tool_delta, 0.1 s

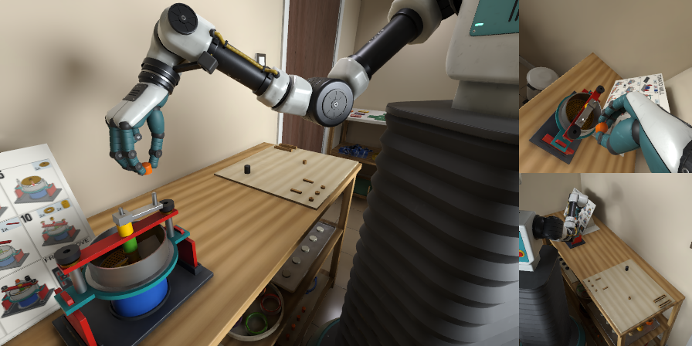R -202 173 413, -1 100 0, -53 0 -85, 13, tips 15 34 124, 23 63 125, 6 61 125, -10 42 57, -22 41 52. Base. Camera 425, 1 41 91, 100 -2 0

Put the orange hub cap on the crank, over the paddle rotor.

R517547490500500490488t501508498i500495499m500495498r500500500l501499501 B500500500
